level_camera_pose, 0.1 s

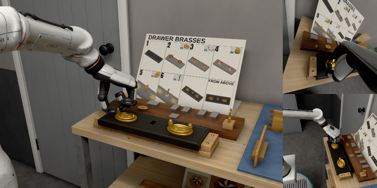R -91 413 880, -1 100 0, 87 1 50, 0, tips 24 51 155, 26 79 157, 9 63 102, -14 59 91, -30 56 82. Base. Camera 471, -1 37 93, 100 3 0
R477603470499600500587501550000t500500500i500500500m500500500r500500500l500500500 B500500500

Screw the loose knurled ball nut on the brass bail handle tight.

R477603470499600500587501550002t502497500i499503500m500500499r500500499l501500500
